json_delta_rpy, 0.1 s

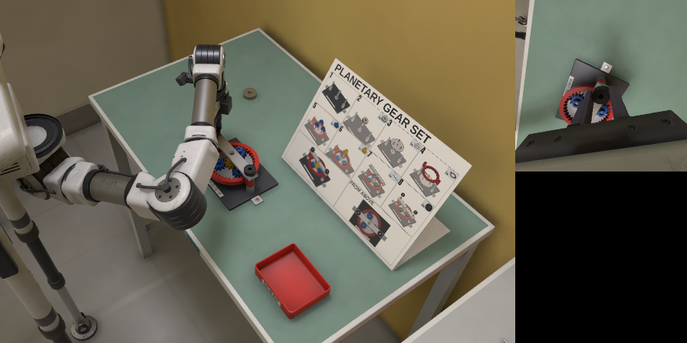R 652 22 953, 0 0 -100, 68 74 0, 29. Base. Camera 311 -909 1932, 29 59 -76, 90 -44 0

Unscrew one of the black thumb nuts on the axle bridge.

{"arm": {"rotation": {"roll": 0.0, "pitch": 0.0, "yaw": 12.0}, "grip": 0.00}}
